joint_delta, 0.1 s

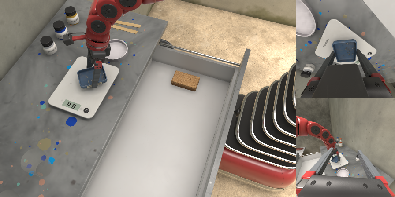R joints -33 2 28 19 -39 14 -83, 625 66 505, 47 88 -7, 87 -48 -9, 80. L joints -20 17 21 4 20 -20 -159, 668 360 265, 23 19 -95, -65 76 0, 69. Torso joints 868. Camera 274 780 983, 22 -47 -85, -93 -37 -3

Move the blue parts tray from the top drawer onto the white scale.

R500500500500500500500500 L516510489488476512481495
